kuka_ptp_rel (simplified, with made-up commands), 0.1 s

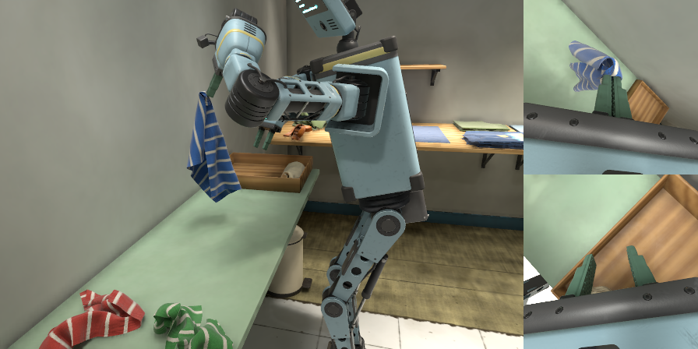R joints 108 51 -105 133 65 -52 33, 393 -105 171, 29 44 -85, 84 -54 0, 45. L joints 111 59 -56 124 88 -104 93, 428 270 428, 52 -6 -85, 43 -84 32, 2. Torso joints 485. Base. Camera -32 1307 548, 27 -91 -32, -96 -28 -3

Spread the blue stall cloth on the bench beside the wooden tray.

R: PTP_REL {A1 -1.62, A2 -2.40, A3 0.80, A4 0.35, A5 -5.87, A6 -0.04, A7 6.32}
L: PTP_REL {A1 -0.02, A2 -0.44, A3 -0.01, A4 0.07, A5 -0.27, A6 0.23, A7 2.86}
L: GRIP(0.0)
